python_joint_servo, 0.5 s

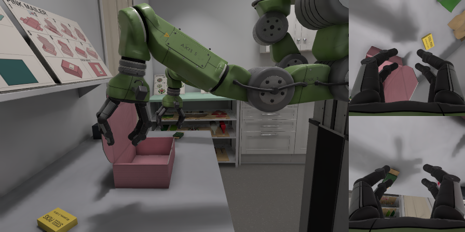R joints 8 -30 84 55 38 -123 13, 492 -278 951, 16 -10 -98, 93 35 12, 70, tips 18 -43 147, 18 43 146, -18 43 147, -18 -43 147. L joints 5 -12 84 52 57 -144 -96, 547 236 1059, 23 2 -97, 83 52 20, 40, tips 18 29 146, 18 -27 146, -18 -28 147, -18 28 146. Torso joints 758. Base. Camera 376 717 1215, 9 -97 -22, -100 -8 -4
right.servo_j([0.146, -0.524, 1.473, 0.965, 0.667, -2.152, 0.227])
right.gripper.move(0.070)
right.move_thumb(0.018, -0.043, 0.147)
right.move_index(0.018, 0.043, 0.146)
right.move_middle(-0.018, 0.043, 0.147)
right.move_ring(-0.018, -0.043, 0.147)
left.servo_j([0.084, -0.208, 1.469, 0.909, 0.997, -2.514, -1.681])
left.gripper.move(0.040)
left.move_thumb(0.018, 0.029, 0.146)
left.move_index(0.018, -0.027, 0.146)
left.move_middle(-0.018, -0.028, 0.147)
left.move_ring(-0.018, 0.028, 0.146)
torso.move(0.758)
base.move(0.000, 0.000, 0.000)

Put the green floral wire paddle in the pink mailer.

right.servo_j([0.369, -0.355, 1.514, 0.647, 0.802, -2.244, 0.623])
right.gripper.move(0.071)
left.servo_j([0.128, -0.169, 1.334, 1.102, 1.021, -2.499, -2.225])
left.move_index(0.018, -0.028, 0.146)
left.move_ring(-0.018, 0.028, 0.147)
